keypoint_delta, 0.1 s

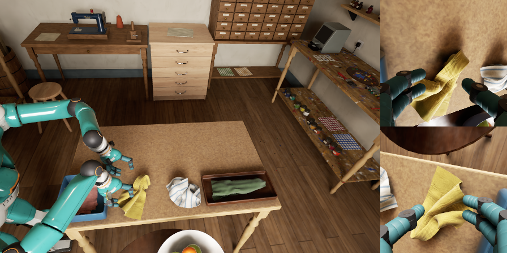R -221 889 472, 32 95 6, -88 32 -35, 52, tips 0 -35 145, 12 34 146, -12 34 146. L -245 886 616, 40 91 4, 91 -41 12, 50, tips 0 34 145, 12 -33 147, -12 -33 146. Base. Camera 1000, 5 69 72, 100 -7 0

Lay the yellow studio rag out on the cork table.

R512502496489506513487502491t500499500i500501500m500502500 L500501500496501499504497501t500500500i500500500m500500500 B500500500
